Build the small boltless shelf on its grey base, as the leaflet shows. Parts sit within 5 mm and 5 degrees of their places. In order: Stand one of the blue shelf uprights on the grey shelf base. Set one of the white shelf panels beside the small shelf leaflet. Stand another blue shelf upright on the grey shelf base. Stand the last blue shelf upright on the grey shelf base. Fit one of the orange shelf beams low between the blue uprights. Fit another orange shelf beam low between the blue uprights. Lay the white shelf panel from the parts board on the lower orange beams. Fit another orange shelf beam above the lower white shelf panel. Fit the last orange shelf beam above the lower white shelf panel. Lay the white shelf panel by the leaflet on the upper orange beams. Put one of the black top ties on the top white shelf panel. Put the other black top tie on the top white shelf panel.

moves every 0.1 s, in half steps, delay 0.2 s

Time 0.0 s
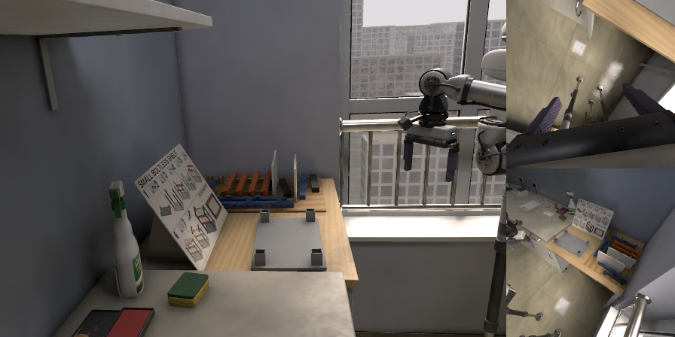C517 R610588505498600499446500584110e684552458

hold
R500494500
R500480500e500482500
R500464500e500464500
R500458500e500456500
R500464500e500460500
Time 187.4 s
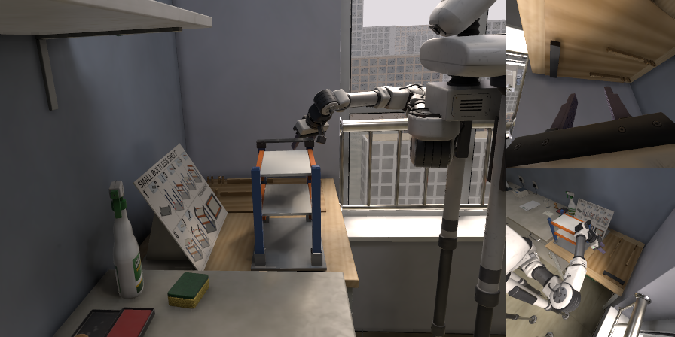C517 R541599624474575561409502459049e642557620

R535568547504536501500e495534509
R537568545504536501500
R537570543504536501500
R533568546507534503500
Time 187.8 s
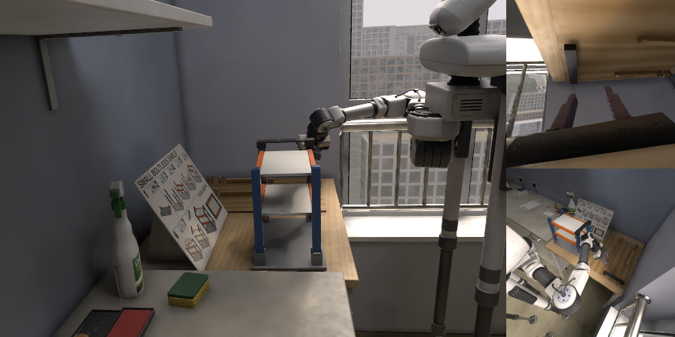C517 R550616636494573568401502489049e641564622

R525560545506524501500
R514550542504512501500
R507538533
R504528526500502500500e506520501
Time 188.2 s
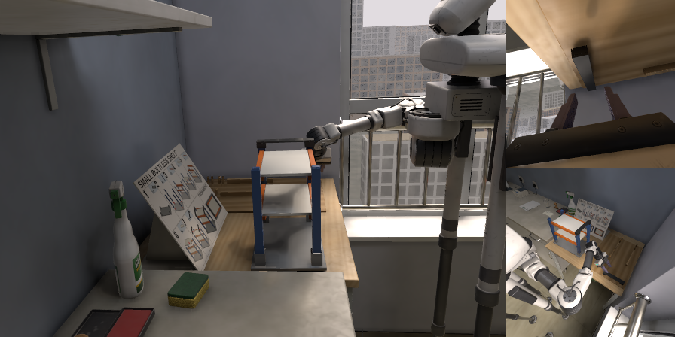C517 R556629646505570571400501507049e640570623

R502514516
hold
R500500500
hold
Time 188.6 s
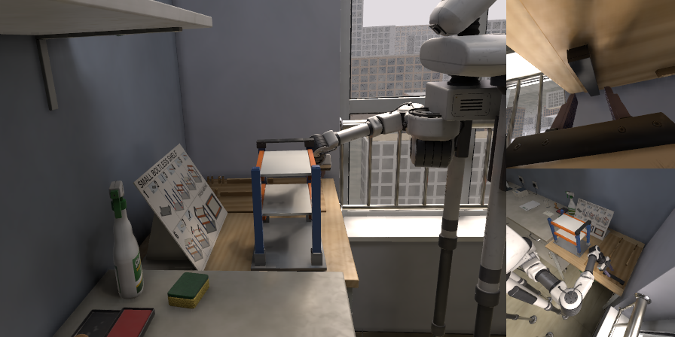C517 R556633650506570571400501508049e641572623

R500502502
R500516516500498500500
R501532532
R502538538
R501536536
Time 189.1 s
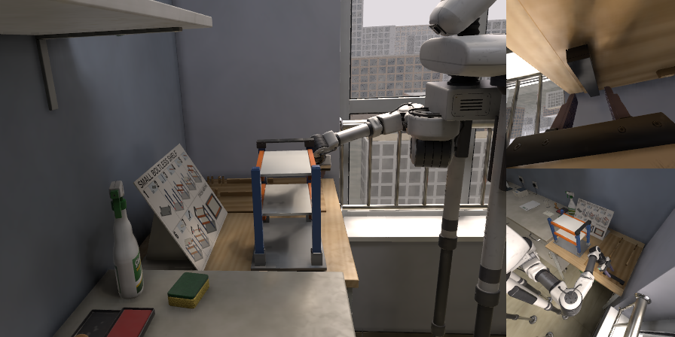C517 R556635652506570571400501507049e641574623

R502528528
R503520518
R501510510
hold
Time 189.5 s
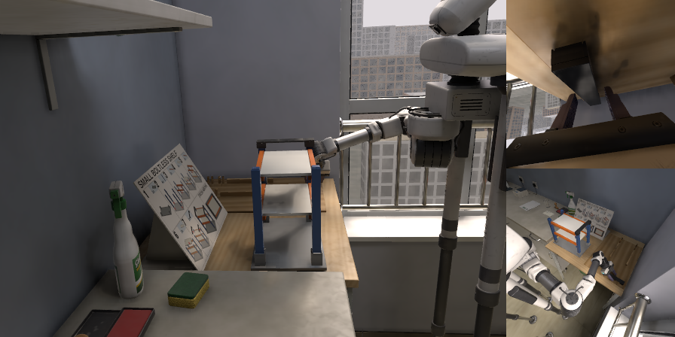C517 R557643659505570571400501507049e641576623

hold
R500498500500500500469
hold
R500500500
hold
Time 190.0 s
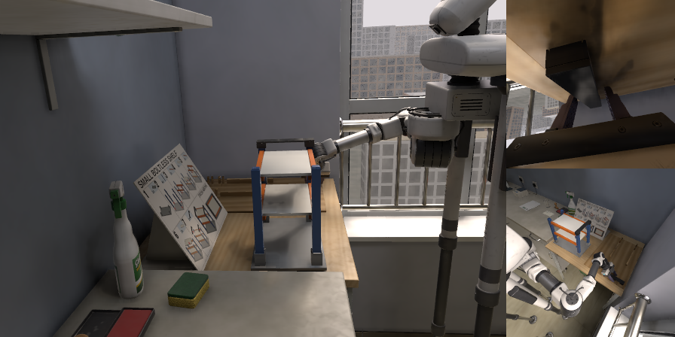C517 R557643660505570571400501507044e641577623

hold
hold
hold
R500494500
R500486500
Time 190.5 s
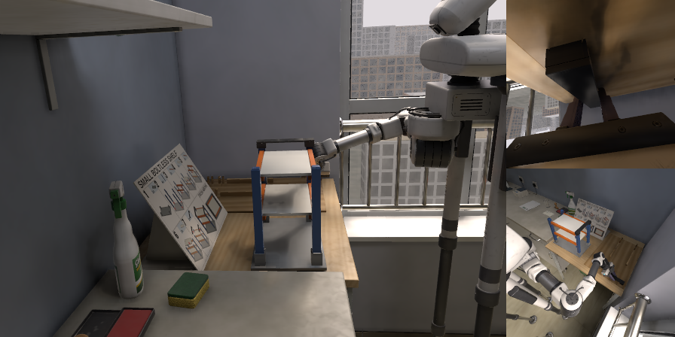C517 R557643660505570571400501507028e641577623

R500470500
R500460500e510484499
R500456500e506482497
R500460500e504480497
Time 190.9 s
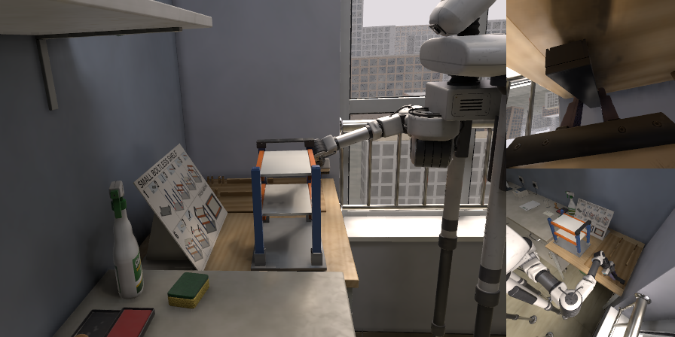C517 R557637660505570571400501507028e642574623

R500476500
hold
hold
hold
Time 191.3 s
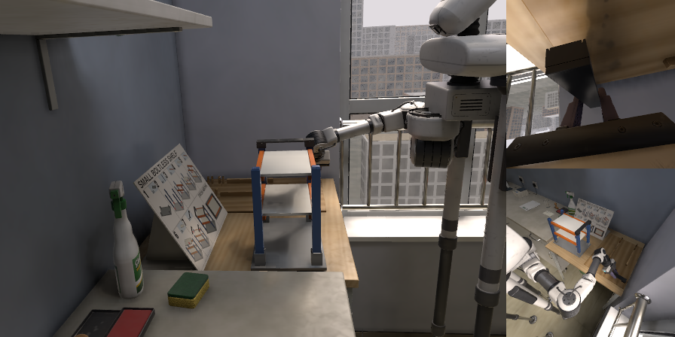C517 R557632660505570571400501507028e643571622

R500478500
R500452500
R500428500
R500418498e507462493
R499414496e507464493
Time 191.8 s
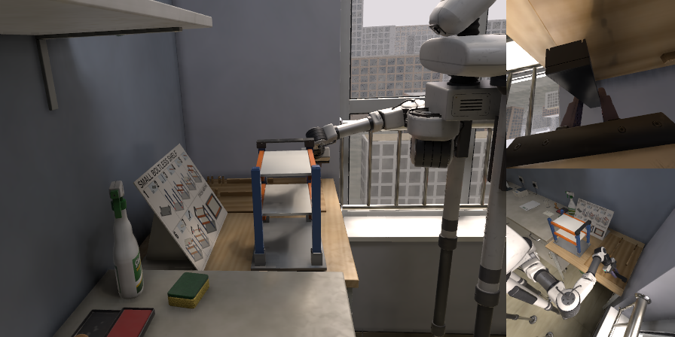C517 R557623660506570571400501507028e644566622

R495416491498498502500
R484422472497494507500
R475428451497490510500
R464436433496486515500
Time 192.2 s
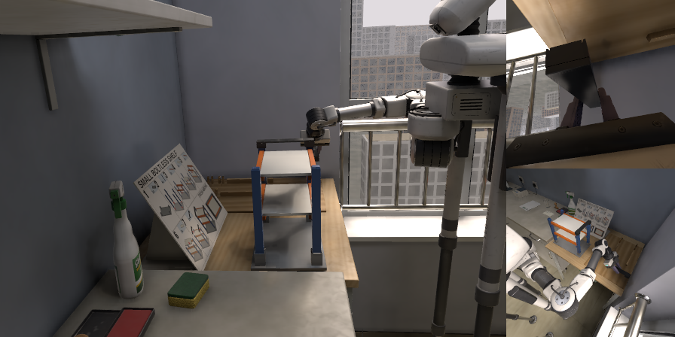C517 R556606658504571570400499506028e645558620

R458440423494484517500
R458444417494480517500e494494499
R457446415494478515500e492498501
R459450413496476511500
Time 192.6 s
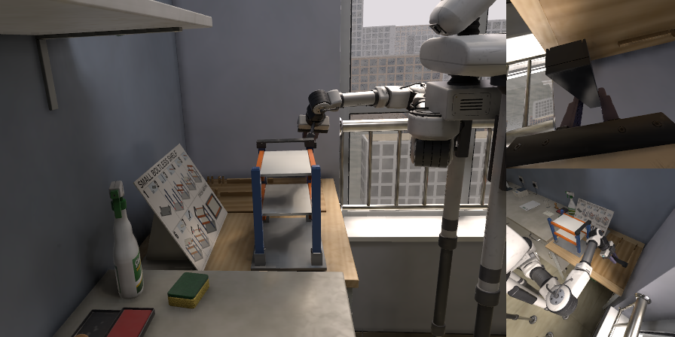C517 R548592643488573567401488495028e645554619

R459450411496476511500
R458452409496474511500
R460456407495472509500
R460458405493470507500
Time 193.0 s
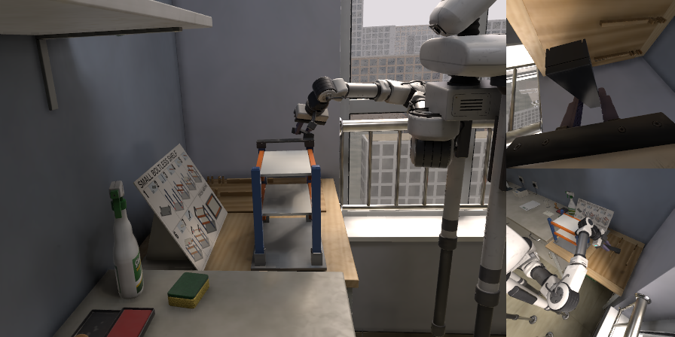C517 R539581624470573561405479478028e641552619

R462460405493470507500
R462462403491468507500e460500506
R461464401491466507500e454504507
R463468398491466507500
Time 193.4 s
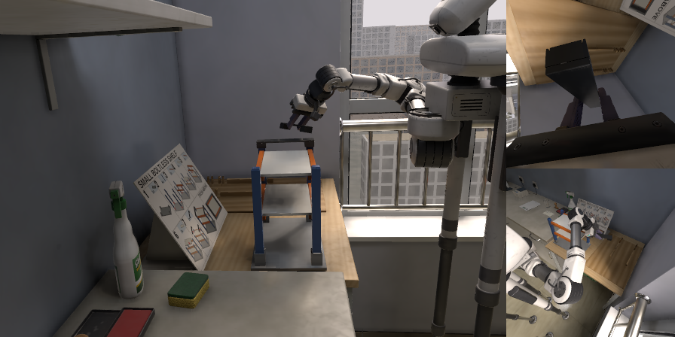C517 R530572603453574549413472459028e633550620

R467470396493466507500
R469474395495466507500
R470480393497464505500
R472484391499464504500
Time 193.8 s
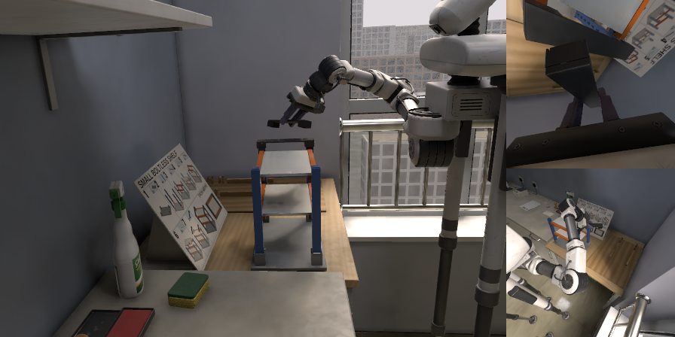C517 R523565580439574530428465440028e622549620

R476488390501464506500
R480492392503466504500
R484494391507468503500
R486496391512470502500e426476474
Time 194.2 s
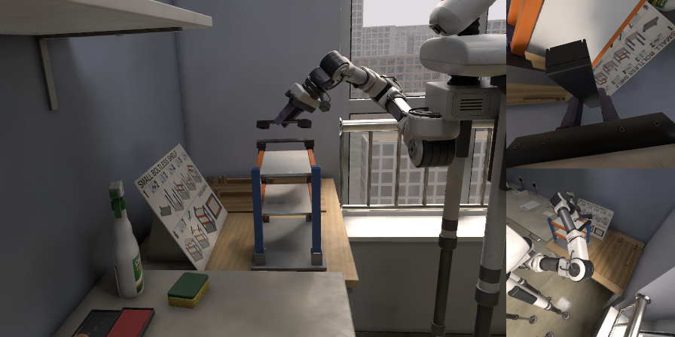C517 R517562557431571513447463423028e609546618

R490500392516470502500e404492467
R495502394518472501500e389504458
R497504393522474499500e393490445
R499506395526476498500e397482430
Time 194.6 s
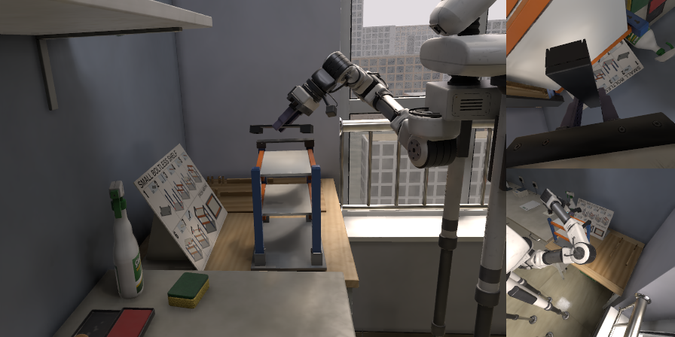C517 R514562533429570504467471410028e589543610

R501508395526476498500e404478421
R501514397526476496500e407486415
R503516407524478499500e419492415
R503524439516486500500e450500445
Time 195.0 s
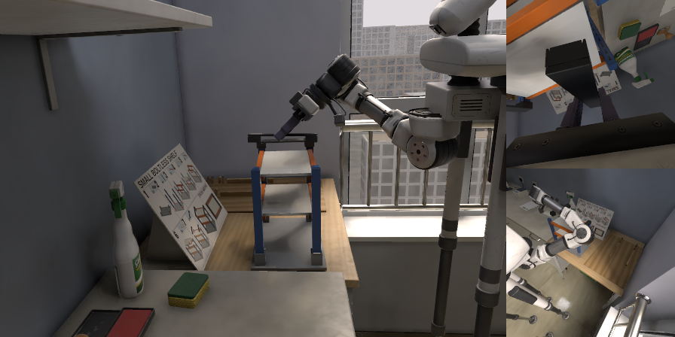C517 R514563510429570504484490402028e567539594

R500528474506494499500
R501532494
R500532500
R500522500
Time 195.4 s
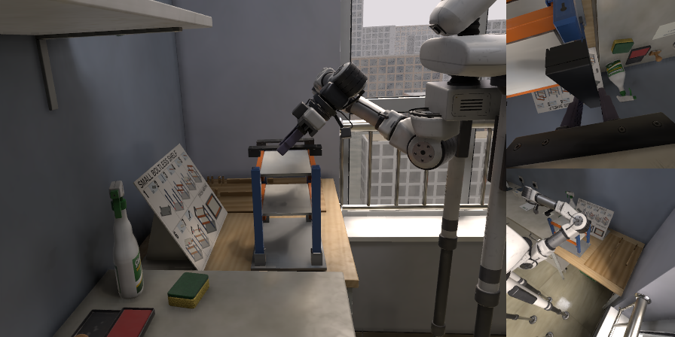C517 R514569499429570505493500400028e560539586

hold
hold
hold
R500504502502500500500
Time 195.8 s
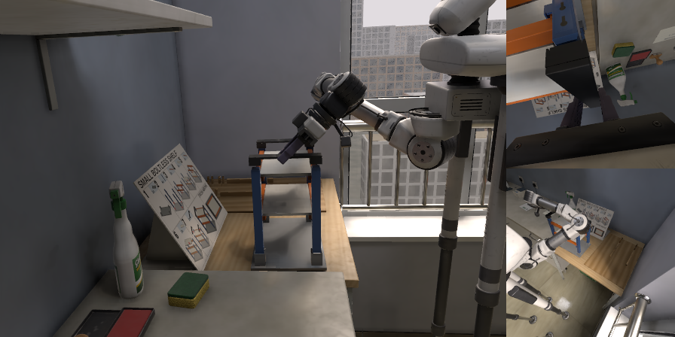C517 R514572499429570505493500400028e559540587

R500508502
R500512500
R500514500
R500514500
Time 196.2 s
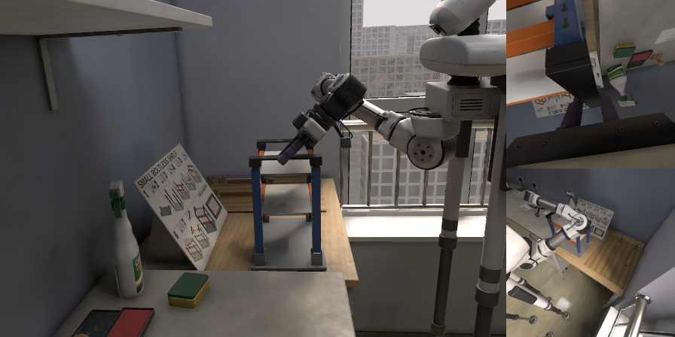C517 R514574499429571505493500400028e559541587

R500514500
R500514500
R500514500
R500512500
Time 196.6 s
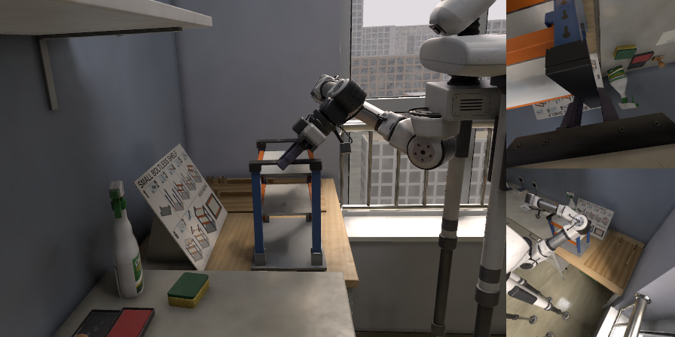C517 R514577499429571505493500400028e559542587

R500510500
hold
hold
R500504500500500500515
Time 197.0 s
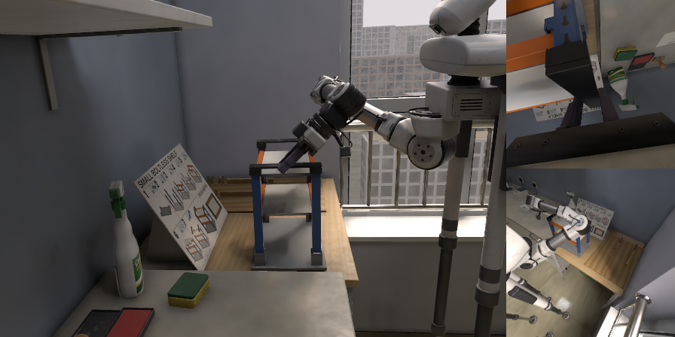C517 R514579499429570505493500400028e559542587

hold
hold
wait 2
R500500500
R500490500
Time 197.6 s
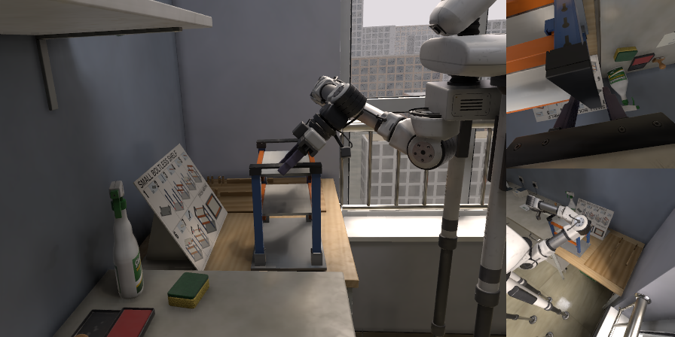C517 R514579499429571505493500400043e559542587

R500472500
R502452500
R502434500e507480493
R502422500500500500540e507478491
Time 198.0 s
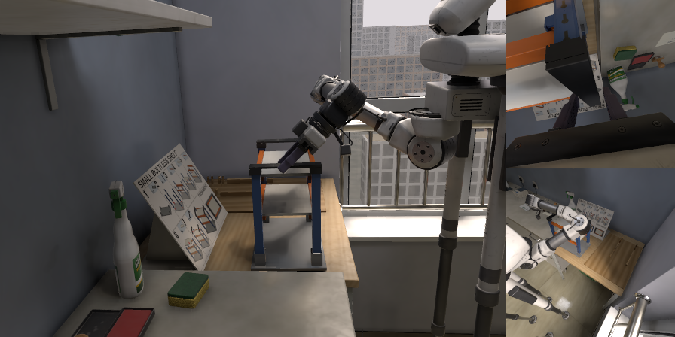C517 R514573499429571505493500400043e560540587

R502416500500500500540e510472488
R504418499500500500540e512468486
R504424499500500500540e510472486
R504438499500500500540
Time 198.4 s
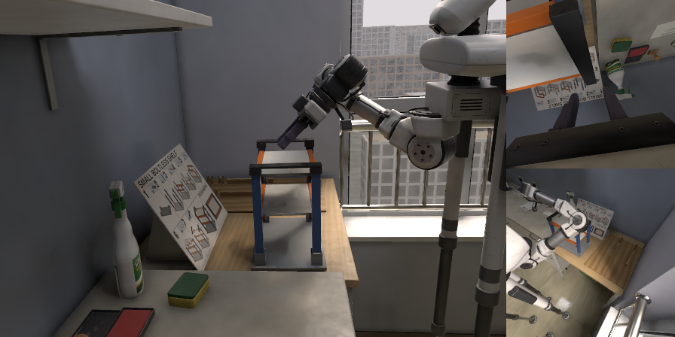C517 R515556499430571505493500400060e562534585

R502456500500500500535
R500474500
R500490500
hold
